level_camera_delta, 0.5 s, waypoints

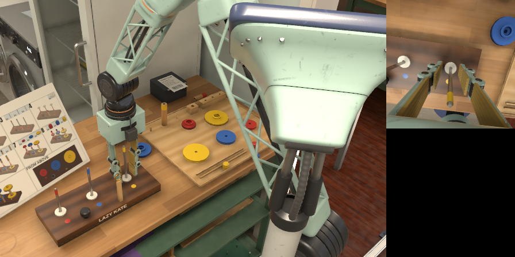R -181 944 970, 0 100 0, 76 0 65, 44. Base. Camera 1012, 2 62 79, 100 -4 0

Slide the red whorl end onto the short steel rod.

R505340507500502500500 B500500500
